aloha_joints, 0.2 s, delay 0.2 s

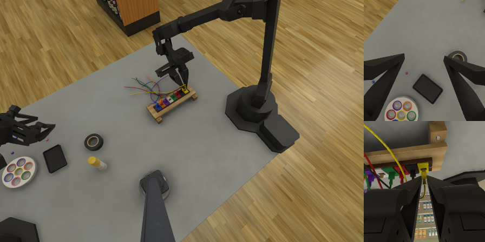R joints 32 18 107 16 93 -155, 261 -275 69, -65 -7 -76, 6 -100 5, 9. L joints 40 -11 128 13 30 157, 336 207 128, 35 -44 -83, -80 -60 -2, 66. Camera -107 -33 647, 38 -24 -90, -53 -85 0
[0.702, -0.190, 2.235, 0.223, 0.521, 2.742, 1.00, 0.562, 0.310, 1.872, 0.287, 1.618, -2.708, 0.13]

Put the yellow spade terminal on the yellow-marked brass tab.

[0.702, -0.190, 2.235, 0.223, 0.521, 2.742, 1.00, 0.569, 0.316, 1.865, 0.276, 1.625, -2.718, 0.36]
